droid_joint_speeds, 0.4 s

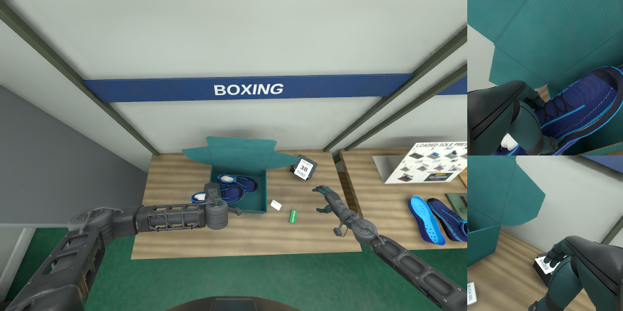R joints -51 66 -1 108 -59 -6 128, 334 -408 192, 19 22 -96, 98 6 21, 76, tips 15 1 124, 21 92 125, 4 92 125, -12 93 121. L joints 37 34 -89 119 4 -100 89, 343 95 239, -8 20 -98, -99 -16 5, 41, tips 15 -17 124, 21 -75 125, 4 -72 125, -12 -69 122. Torso joints 686. Base. Head 0 66. Camera 220 0 977, 41 0 -91, 0 -100 0

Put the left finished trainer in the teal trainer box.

[0.00, 0.00, -0.01, 0.00, 0.00, 0.00, 0.00, 0.20, 0.000, 0.000, 0.000, 0.000, 0.000, 0.000, 0.000, 0.000, 0.000, 0.000, 0.000, 0.000, 0.14, -0.56, -0.21, -0.41, -0.11, -0.05, -0.31, 0.72, 0.000, 0.000, 0.000, 0.000, 0.000, 0.000, 0.000, 0.000, 0.000, 0.000, 0.000, 0.000, 0.000, 0.000, 0.000, 0.000, 0.00, 0.00]
